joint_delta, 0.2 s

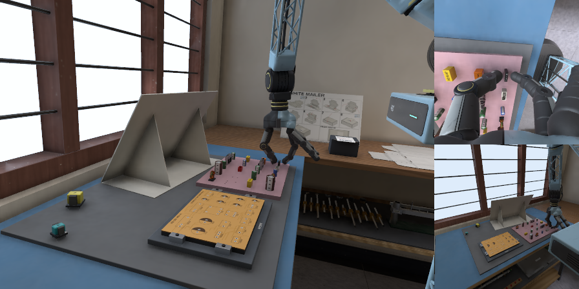R joints 4 43 -24 129 40 21 114, 471 -209 50, -10 -1 -99, -99 -8 11, 16, tips 0 -21 176, 30 125 156, 0 18 178, -30 125 156. Torso joints 597. Base. Camera 346 827 330, 33 -92 -23, -94 -35 6

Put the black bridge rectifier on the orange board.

R501500501500501498499491t500505500i500500500m500495500r500500500 B500500500
